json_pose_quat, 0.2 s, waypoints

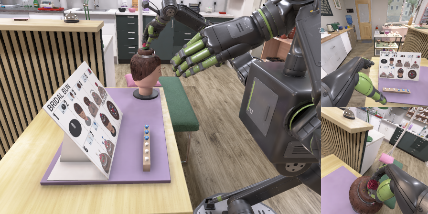R 478 -502 1035, 31 8 -95, 25 -97 0, 25, tips 15 26 124, 25 66 125, 7 67 125, -10 43 56, -22 42 51. L 357 148 1140, 30 -53 -80, -92 -37 -10, 96, tips 15 12 123, 21 -106 124, 4 -106 125, -13 -107 122, -28 -104 102. Base. Camera 471 631 1285, -6 -88 -47, -100 5 3
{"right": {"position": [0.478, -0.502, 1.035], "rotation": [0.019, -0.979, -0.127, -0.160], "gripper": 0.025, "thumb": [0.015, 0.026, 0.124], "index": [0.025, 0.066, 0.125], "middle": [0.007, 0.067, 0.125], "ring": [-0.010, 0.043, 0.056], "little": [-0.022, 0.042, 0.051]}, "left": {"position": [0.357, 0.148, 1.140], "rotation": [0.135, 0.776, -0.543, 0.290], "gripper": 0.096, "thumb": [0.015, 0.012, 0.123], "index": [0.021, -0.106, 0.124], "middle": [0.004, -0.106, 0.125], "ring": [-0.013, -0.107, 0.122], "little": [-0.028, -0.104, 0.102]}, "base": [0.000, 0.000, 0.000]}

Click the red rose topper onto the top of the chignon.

{"right": {"position": [0.477, -0.501, 1.025], "rotation": [0.020, -0.980, -0.126, -0.155], "gripper": 0.010, "thumb": [0.021, 0.064, 0.108], "index": [0.021, 0.045, 0.117], "middle": [0.006, 0.048, 0.116], "ring": [-0.011, 0.042, 0.056]}, "left": {"rotation": [0.136, 0.776, -0.543, 0.290]}}
